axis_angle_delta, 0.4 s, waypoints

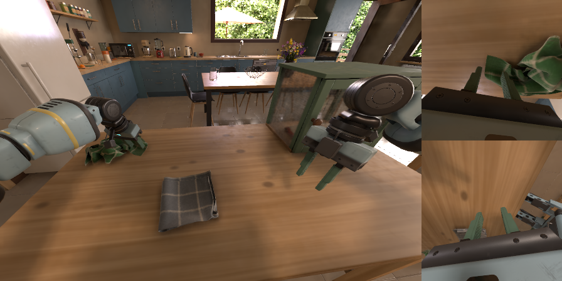R 434 -297 933, -9 24 -97, -94 -34 0, 40. L 763 240 848, 33 -10 -94, 31 95 1, 43. Base. Head -8 35. Camera 235 -12 1214, 81 -11 -57, -14 -99 0

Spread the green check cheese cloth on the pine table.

left position: 0.4 -0.1 -3.4; rotation: -0.10 0.10 0.99 0.1
head: 0.0 0.1
